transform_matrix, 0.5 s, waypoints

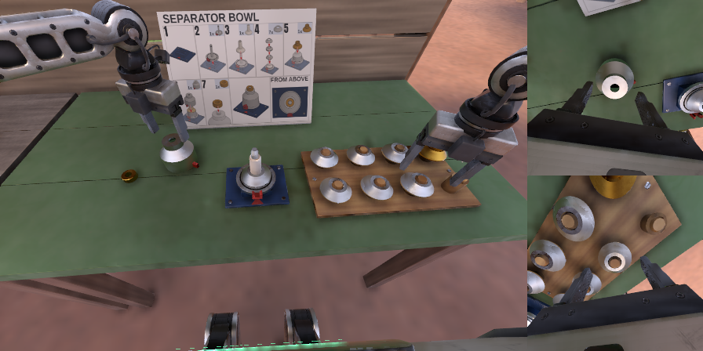R 379 -367 84, 0 0 -100, -50 -87 0, 86. L 512 204 103, 0 0 -100, -40 -92 0, 76. Base. Head -3 52. Camera 115 -3 424, 62 -3 -78, -4 -100 0
right matrix: 0.869 -0.495 -0.001 0.379 -0.495 -0.869 -0.001 -0.367 0.000 0.001 -1.000 0.084; gripper: 0.086
left matrix: 0.915 -0.403 -0.003 0.512 -0.403 -0.915 -0.004 0.204 -0.001 0.005 -1.000 0.103; gripper: 0.076
base: 0.000 0.000 0.000
head: -0.045 0.902

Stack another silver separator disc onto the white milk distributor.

right matrix: 0.869 -0.496 0.000 0.380 -0.496 -0.869 -0.001 -0.368 0.000 0.001 -1.000 0.047
head: -0.044 0.900
